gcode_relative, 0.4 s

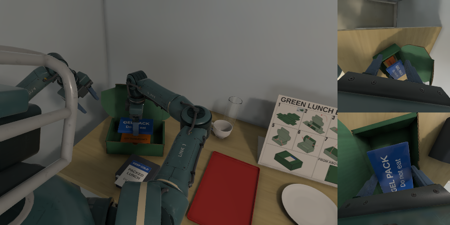R 575 -157 102, 1 -1 -100, -100 -1 -1, 90. L 577 27 189, 30 -33 -90, 72 -54 44, 60. Base. Camera -162 -225 719, 80 -6 -59, -1 -100 9

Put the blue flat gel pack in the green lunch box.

T1 G91 G1 X-0.9 Y-0.4 Z-27.6 A0.0 B0.0 C0.0 S86.3
